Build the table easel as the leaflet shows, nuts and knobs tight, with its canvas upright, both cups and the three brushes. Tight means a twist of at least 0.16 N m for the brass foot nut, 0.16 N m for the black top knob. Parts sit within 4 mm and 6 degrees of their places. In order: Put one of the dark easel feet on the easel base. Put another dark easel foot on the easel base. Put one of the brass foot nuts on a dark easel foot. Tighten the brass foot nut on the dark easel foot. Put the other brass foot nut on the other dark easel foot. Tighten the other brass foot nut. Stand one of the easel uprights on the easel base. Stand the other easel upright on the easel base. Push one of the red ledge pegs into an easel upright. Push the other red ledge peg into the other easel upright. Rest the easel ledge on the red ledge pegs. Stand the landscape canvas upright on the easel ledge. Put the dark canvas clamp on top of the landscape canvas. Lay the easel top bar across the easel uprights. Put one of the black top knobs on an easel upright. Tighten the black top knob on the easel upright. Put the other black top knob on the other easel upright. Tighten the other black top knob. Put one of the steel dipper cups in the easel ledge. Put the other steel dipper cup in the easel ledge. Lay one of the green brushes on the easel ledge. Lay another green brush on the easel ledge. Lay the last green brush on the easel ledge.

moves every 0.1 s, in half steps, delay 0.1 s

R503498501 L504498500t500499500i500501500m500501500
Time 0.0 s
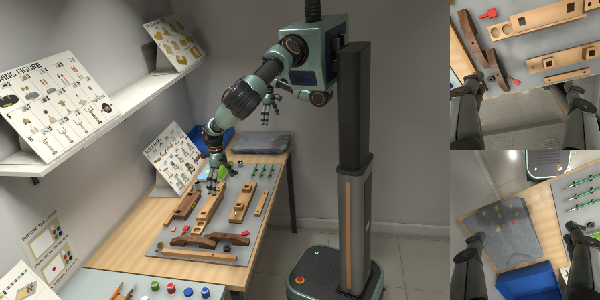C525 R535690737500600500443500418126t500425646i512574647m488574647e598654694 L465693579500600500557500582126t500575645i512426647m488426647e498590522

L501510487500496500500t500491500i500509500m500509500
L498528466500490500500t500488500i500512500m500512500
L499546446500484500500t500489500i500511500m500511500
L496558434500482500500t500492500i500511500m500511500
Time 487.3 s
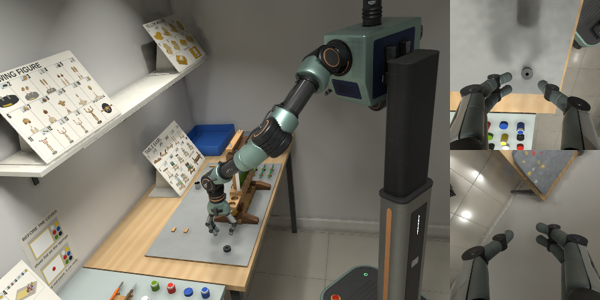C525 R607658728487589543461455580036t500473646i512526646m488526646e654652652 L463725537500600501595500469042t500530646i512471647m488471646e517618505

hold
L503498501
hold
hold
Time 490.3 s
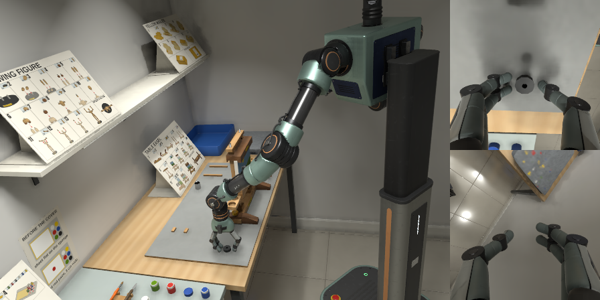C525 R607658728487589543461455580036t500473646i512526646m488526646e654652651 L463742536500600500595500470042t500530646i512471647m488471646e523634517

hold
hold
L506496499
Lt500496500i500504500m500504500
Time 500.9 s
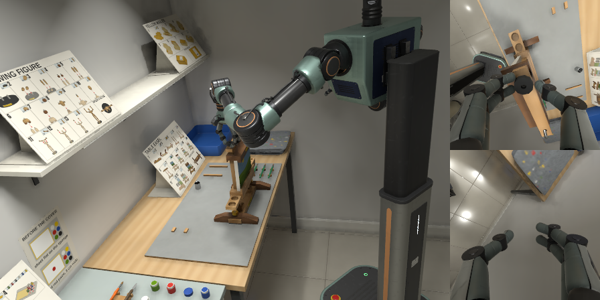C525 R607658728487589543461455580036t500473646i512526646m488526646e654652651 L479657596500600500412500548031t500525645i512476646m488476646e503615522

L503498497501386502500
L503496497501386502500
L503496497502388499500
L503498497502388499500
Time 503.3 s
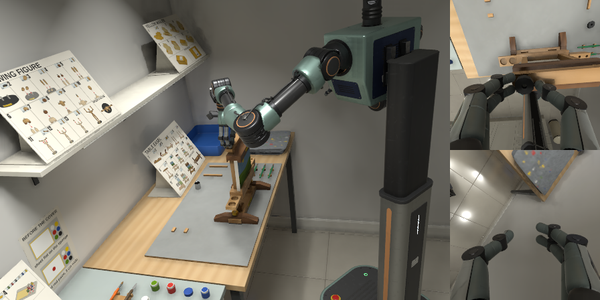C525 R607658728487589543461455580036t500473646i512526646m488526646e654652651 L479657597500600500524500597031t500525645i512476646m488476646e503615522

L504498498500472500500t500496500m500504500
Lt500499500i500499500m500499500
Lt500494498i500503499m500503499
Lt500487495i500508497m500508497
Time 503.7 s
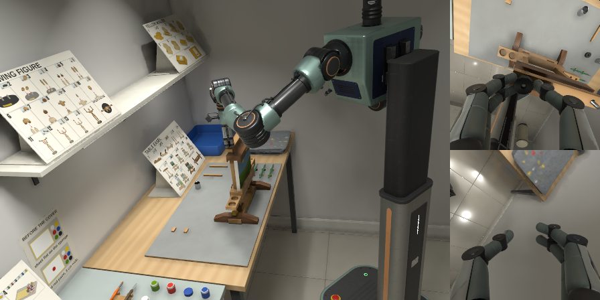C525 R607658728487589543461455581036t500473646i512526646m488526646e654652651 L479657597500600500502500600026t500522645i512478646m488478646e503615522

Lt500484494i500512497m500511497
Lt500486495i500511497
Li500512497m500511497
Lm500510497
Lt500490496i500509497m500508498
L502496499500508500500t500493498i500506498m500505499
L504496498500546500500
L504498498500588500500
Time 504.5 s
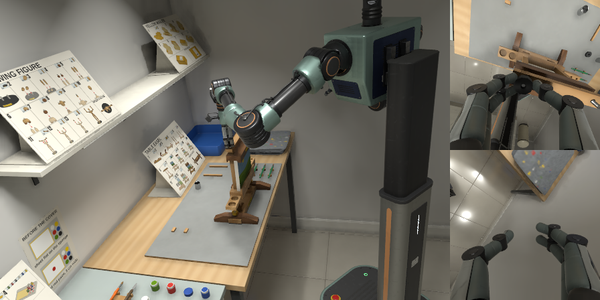C525 R607658728487589543461455580036t500473646i512526646m488526646e654652651 L479657597500600500508500600023t500520645i512479646m488480646e503615523

L506498498500610500500
L506498498500614500500t500493498m500504499
L505498496500614500500
L503498497500614500500t500491497i500507498m500505499
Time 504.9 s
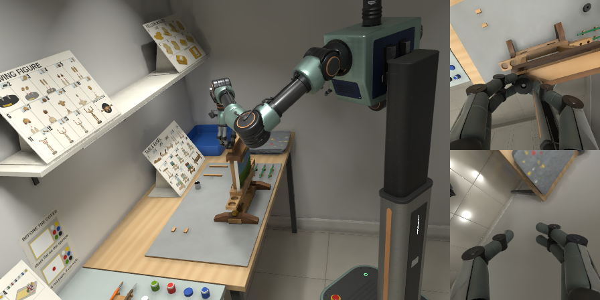C525 R607658728487589543461455580036t500473646i512526646m488526646e654652651 L479657597500600500576500565023t500520645i512480646m488480646e503615522

L503498497500614500500t500490496i500508498m500506498
L504498498500616500500t500493498i500505499m500504499
L503498497500616500500t500492498i500506499
L503498497500614500500t500491497i500508498m500505499
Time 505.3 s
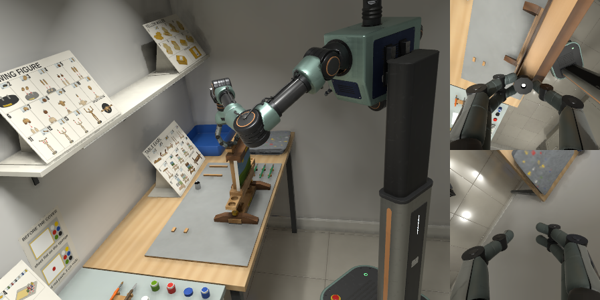C525 R607658728487589543461455581036t500473646i512526646m488526646e654652651 L479657596500600500599500487023t500520645i512479646m488480646e503614522

L503498497500612500500m500506498
L503498497500616500500t500494498i500506498m500503499
L501498497500614500500m500504499
L501498497500614500500m500503499
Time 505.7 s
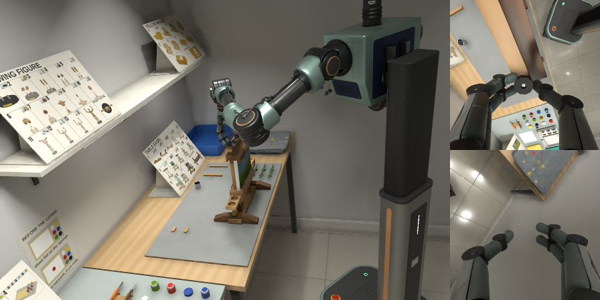C525 R607658728487589543461455580036t500473646i512526646m488526646e654652651 L479657596499600500558501419023t500520645i512479646m488480646e502613521

L502498499500614500500t500493497m500504499
L502498499498614501500t500492497i500507498m500505499
L502498499498614501500t500491497
L502498499500612500500t500490497i500508498m500506499
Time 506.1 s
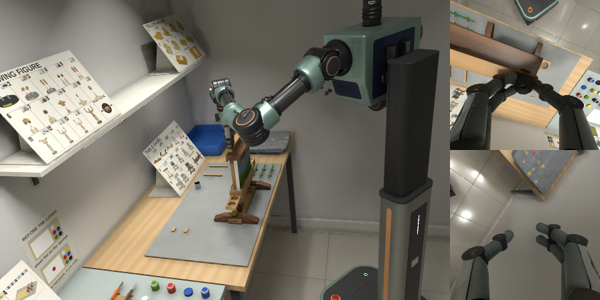C525 R607658728487589543461455580036t500473646i512526646m488526646e654652651 L479657596500600500489500401023t500520645i512479646m488480646e502613521

L504498498500614500500t500491497m500505499
L504498498500616500500t500494498i500506498m500503499
L502498499500616500500t500493498m500504499
L502498499500614500500i500507498
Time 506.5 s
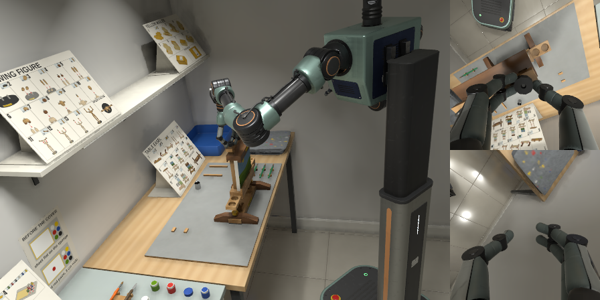C525 R607658728487589543461455580036t500473646i512526646m488526646e654652651 L479657596500600500414500450023t500520645i512479646m488480646e503613521

L502498499498614501500t500491497i500508498m500506498
L504498500498614501500t500493498i500507498m500504499
L504498500500614500500t500492497m500505498
L504498498500616500500t500493498m500504499
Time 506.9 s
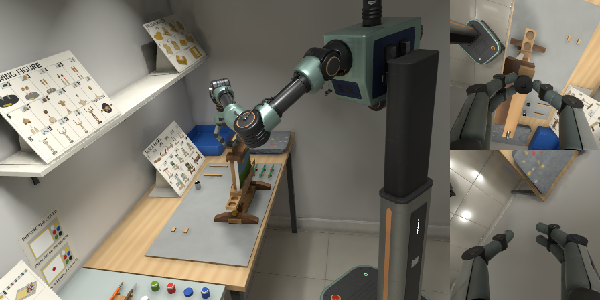C525 R607658728487589543461455581036t500473646i512526646m488526646e654652651 L479657597500600500402500519023t500520645i512479646m488480646e503615523

L504498498500616500500t500492498m500505499
L504498498500604500500t500494498i500506498m500504499
L504498498500568500500t500498499i500502499m500501499
Lt500501500i500499500m500499500
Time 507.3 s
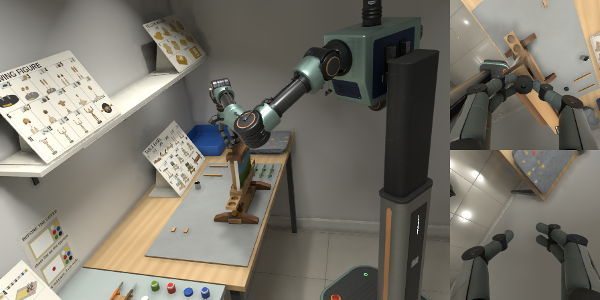C525 R607658728487589543461455580036t500473646i512526646m488526646e654652651 L479657597500600500446500584023t500520645i512479646m488480646e503615523

Lt500502500i500498500m500498500
Lt500502500i500498500m500498500
Lm500498500
Li500499500
Lt500502500
hold
Lm500499500
hold
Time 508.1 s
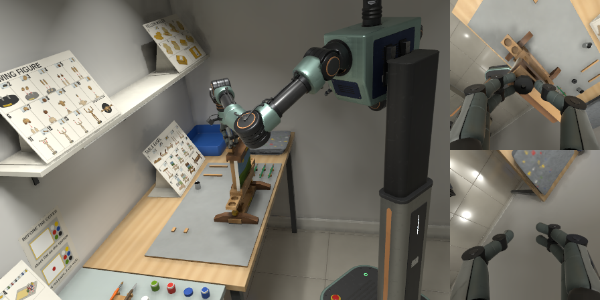C525 R607658728487589543461455581036t500473646i512526646m488526646e654652651 L479657597500600500456500590030t500524645i512477646m488477646e503615523

L504498498501494502500
L504498498501456502500
L503496497502412499500
L501496497502392499500
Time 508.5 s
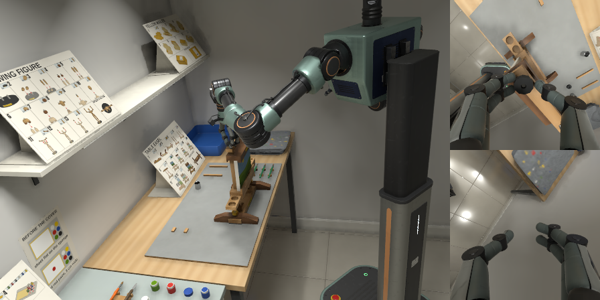C525 R607658728487589543461455581036t500473646i512526646m488526646e654652651 L479657597499600500438500579031t500525645i512477646m488476646e503615522

L501496497500386500500
L504498498500384500500
L503498497500386500500
L503498497500384500500
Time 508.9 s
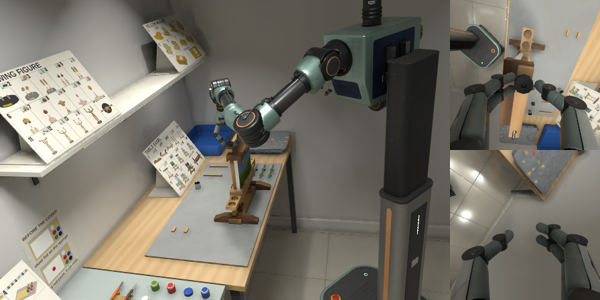C525 R607658728487589543461455581036t500473646i512526646m488526646e654652651 L479657597500600500400500508031t500525645i512477646m488476646e503614522

L505496496500384500500
L505496496500388500500
L505496496500386500500
L504498498502384499500
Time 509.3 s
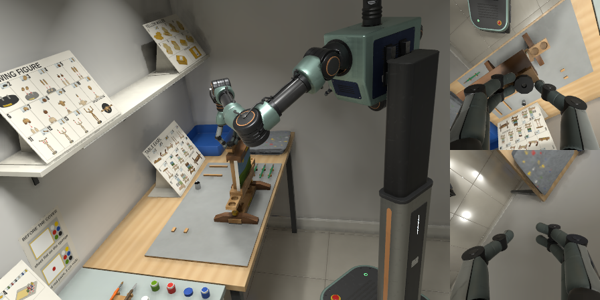C525 R607658728487589543461455580036t500473646i512526646m488526646e654652651 L479657596500600500434500425031t500525645i512477646m488476646e502613521

L504498498501384502500
L504498498500388500500
L506496498502386499500
L504496498502384499500
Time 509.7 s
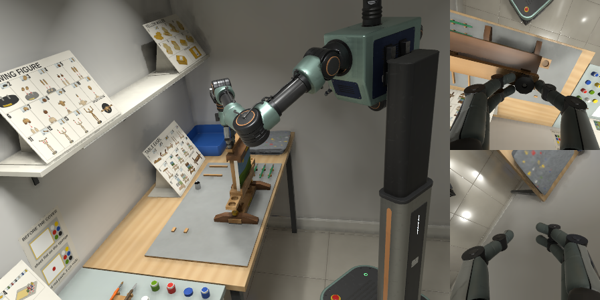C525 R607658728487589543461455581036t500473646i512526646m488526646e654652651 L479657596500600500501500400031t500525645i512477646m488476646e502613521

L504498498500384500500
L504498498500388500500
L504498500500388500500
L504498500500388500500
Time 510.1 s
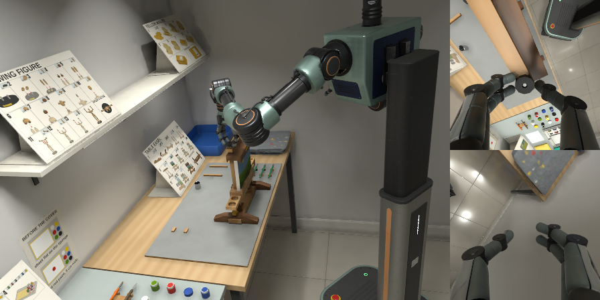C525 R607658728487589543461455581036t500473646i512526646m488526646e654652651 L479657596500600500574501433031t500525645i512477646m488476646e502613521

L504498500500386500500
L504496498500386500500
L504498498500386500500
L504498498500384500500
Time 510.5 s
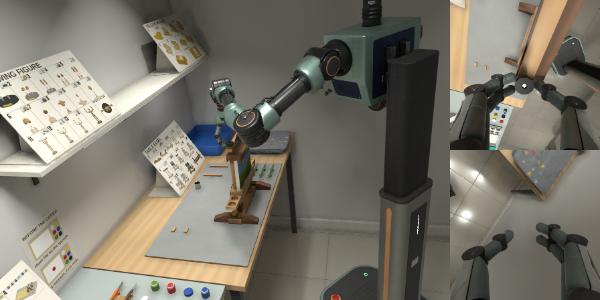C525 R607658728487589543461455581036t500473646i512526646m488526646e654652651 L479657596500600500598500521031t500525645i512477646m488476646e503614522

L502498499501388502500
L502496499501386502500
L503498501502386499500
L502498499502386499500
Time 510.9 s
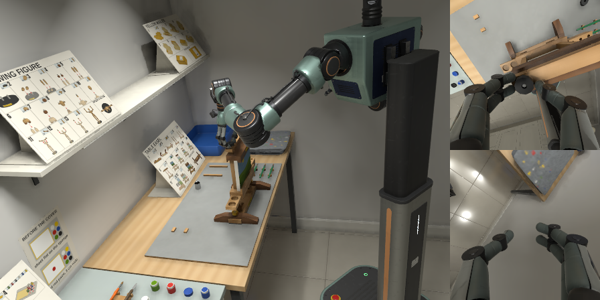C525 R607658728487589543461455581036t500473646i512526646m488526646e654652651 L479657597499600500559500580031t500525645i512477646m488476646e503614522

L502498499500394500500t500496500i500503500m500503500
L504496498500432500500t500495500i500504500m500504500
L504498498500474500500
L503498497t500499500i500501500m500501500
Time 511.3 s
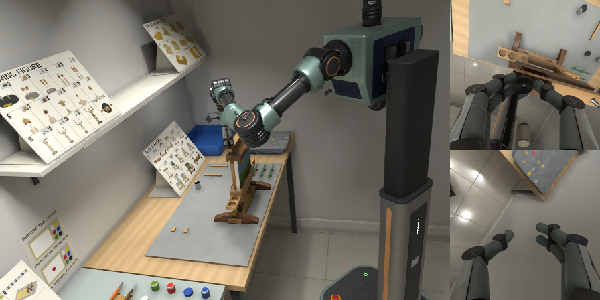C525 R607658728487589543461455581036t500473646i512526646m488526646e654652651 L479657597500600501503499600026t500522645i512479646m488478646e503615522

Lt500494498i500504499m500504499
Lt500489496i500507498m500508498
Lt500488495i500508497m500509497
Lt500488496i500509497m500510497
Lt500490497i500508498
Li500507498m500509498
hold
L504496498500508500500t500491497i500506498m500508498
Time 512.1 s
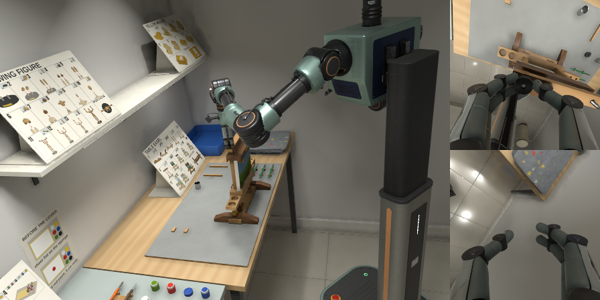C525 R607658728487589543461455581036t500473646i512526646m488526646e654652651 L479657597500600500503500600022t500520645i512481646m488479646e503614522

L504498498500546500500
L506498498501586502500t500492497i500505499m500507498
L506498498501610502500
L506498498498614501500m500506498
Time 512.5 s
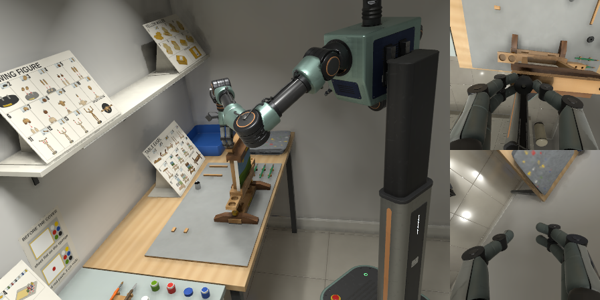C525 R607658728487589543461455581036t500473646i512526646m488526646e654652651 L479657597500600501534500594022t500520645i512481646m488479646e503614522

L506498498498616501500
L504498498500614500500t500493498
L503498497500614500500
L503498497500612500500
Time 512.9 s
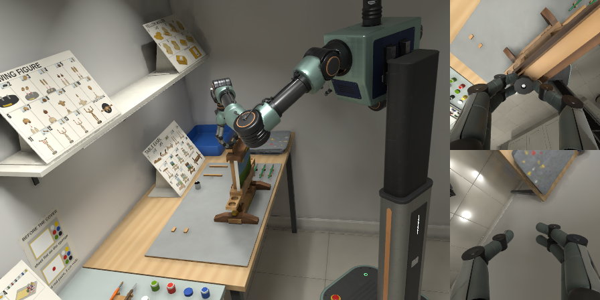C525 R607658728487589543461455581036t500473646i512526646m488526646e654652651 L480657597499600500596500529023t500520645i512481646m488479646e503614522

L503498497500614500500
L503498497500614500500
L503498497500614500500
L503498497500614500500
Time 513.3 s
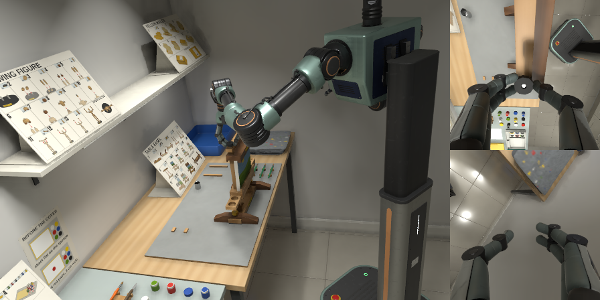C525 R607658728487589543461455581036t500473646i512526646m488526646e654652651 L480657596499600500586501450023t500520645i512481646m488479646e502613521

L501498497500616500500
L501498497498614501500
L501498497498616501500
L502498499500614500500
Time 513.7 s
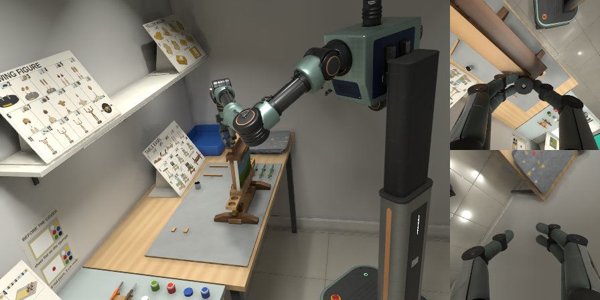C525 R607658728487589543461455581036t500473646i512526646m488526646e654652651 L479657596500600500531500405023t500520645i512481646m488479646e502613521

L502498499500614500500i500504499
L502498499500612500500
L502498499500612500500
L502498499500614500500
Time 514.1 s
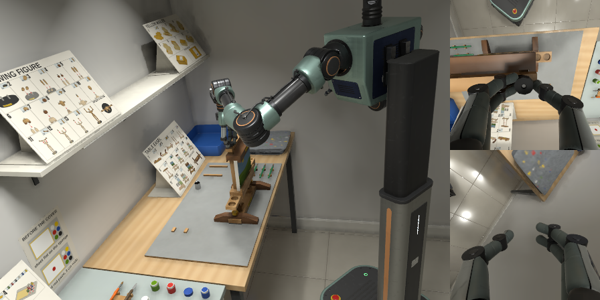C525 R607658728487589543461455580036t500473646i512526646m488526646e654652651 L479657596500600500451500413023t500520645i512481646m488479646e503613521

L504498498500616500500
L504498498501616502500
L504498500501616502500
L503498501498614501500
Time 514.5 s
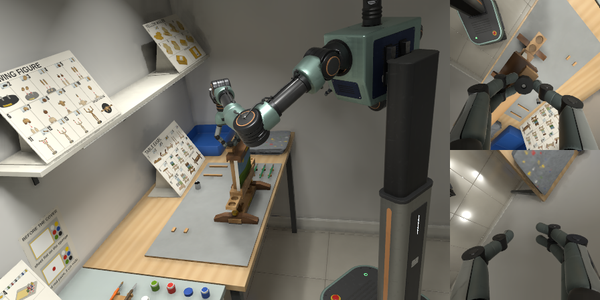C525 R607658728487589543461455581036t500473646i512526646m488526646e654652651 L479657596499600501401500488023t500520645i512481646m488479646e503613521

L503498501498614501500
L504498500500612500500
L504498498500616500500
L504498498500604500500t500495498i500503499m500504499
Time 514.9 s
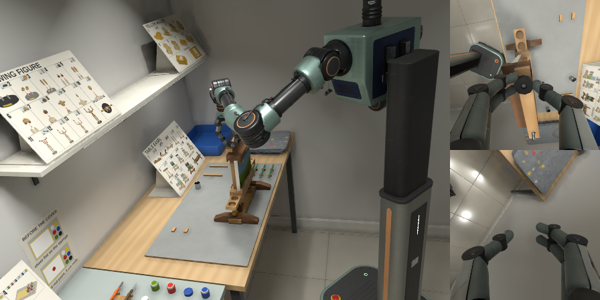C525 R607658728487589543461455581036t500473646i512526646m488526646e654652651 L479657597500600500418500557023t500520645i512481646m488479646e503615522

L504498498500568500500t500498500i500501500m500501500
Lt500501500i500499500m500499500
Lt500502500i500498500m500498500
Lt500503500i500497500m500497500
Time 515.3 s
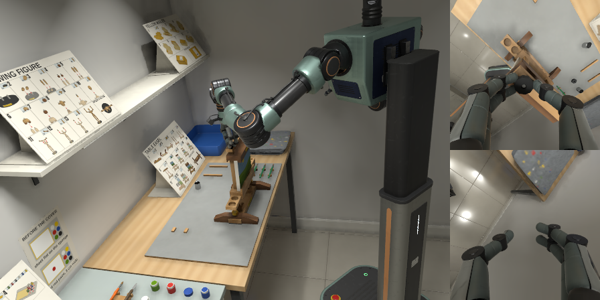C525 R607658728487589543461455581036t500473646i512526646m488526646e654652651 L479657597500600500456500590024t500521646i512480647m488479646e503615522

hold
Lm500499500
Lt500501500i500498500
Lt500501500
Lt500501500
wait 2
L504498498501456502500
L503496497501408502500
